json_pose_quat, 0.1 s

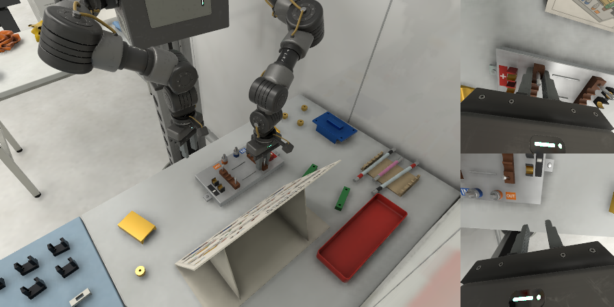R 440 -139 124, 0 -1 -100, 46 -89 0, 32. L 541 73 36, 0 0 -100, 17 -99 0, 19. Base. Camera 1077 -318 797, -61 31 -73, 47 88 -2
{"right": {"position": [0.440, -0.139, 0.124], "rotation": [0.003, 0.971, 0.239, -0.001], "gripper": 0.032}, "left": {"position": [0.541, 0.073, 0.036], "rotation": [0.001, 0.996, 0.085, 0.000], "gripper": 0.019}, "base": [0.000, 0.000, 0.000]}

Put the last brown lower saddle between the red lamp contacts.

{"right": {"position": [0.441, -0.139, 0.124]}, "left": {"position": [0.541, 0.073, 0.035], "rotation": [-0.001, 0.996, 0.085, 0.004], "gripper": 0.032}}
